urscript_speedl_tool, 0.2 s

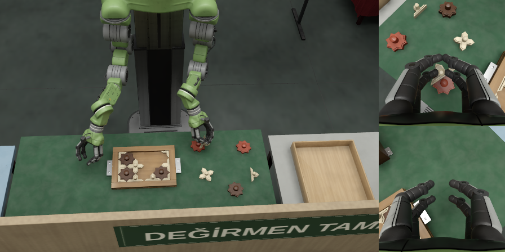R -376 1566 889, -30 79 -54, -87 0 49, 28, tips 18 -22 146, 18 22 146, -18 22 146, -18 -22 146. L 161 1579 1015, 39 78 -49, -79 1 -62, 0, tips 18 7 146, 18 -6 146, -18 -14 147, -18 13 147. Base. Camera 1674, 4 82 57, 100 -5 0

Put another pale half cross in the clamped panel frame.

speedl(in_tool([0.000, 0.000, 0.000, 0.00, 0.00, 0.00]), a=5) # right
rq_move(198) # right
set_thumb([0.000, 0.000, 0.000]) # right
set_index([0.000, 0.000, 0.000]) # right
set_middle([0.000, 0.000, 0.000]) # right
set_ring([0.000, 0.000, 0.000]) # right
speedl(in_tool([-0.052, 0.151, -0.058, -0.46, -0.02, 0.55]), a=5) # left
rq_move(255) # left
set_thumb([0.000, 0.000, 0.000]) # left
set_index([0.000, 0.000, 0.000]) # left
set_middle([0.000, 0.000, 0.000]) # left
set_ring([0.000, 0.000, 0.000]) # left
set_base([0.000, 0.000, 0.00])
